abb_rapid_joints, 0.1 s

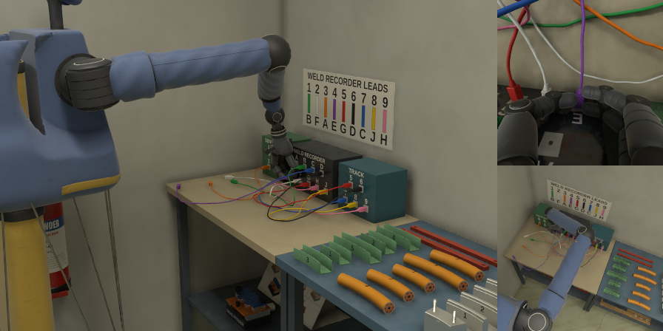R joints 98 11 -120 78 -62 1 70, 918 -6 43, 20 -5 -98, 4 100 -4, 5, tips 0 -16 159, 15 11 160, -15 14 160. Torso joints 770. Base. Camera -503 -1916 739, 52 81 -26, 84 -55 -2
MoveAbsJ [97.8,10.9,-120.1,78.1,-61.9,1.0,70.4], vmax, fine, tool0;
g_MoveTo 5.3;
Set_thumb [0.0,-15.6,158.7];
Set_index [15.2,10.8,160.2];
Set_middle [-15.2,13.6,160.0];
Set_torso [769.8];
Set_base [0.0,0.0,0.0];

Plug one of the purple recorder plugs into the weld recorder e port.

MoveAbsJ [97.7,10.8,-120.1,77.8,-61.9,1.3,70.4], vmax, fine, tool0;
g_MoveTo 15.4;
Set_thumb [0.0,-21.6,158.2];
Set_index [15.2,20.3,159.7];
Set_middle [-15.2,20.2,159.5];
Set_base [-0.2,0.0,0.0];
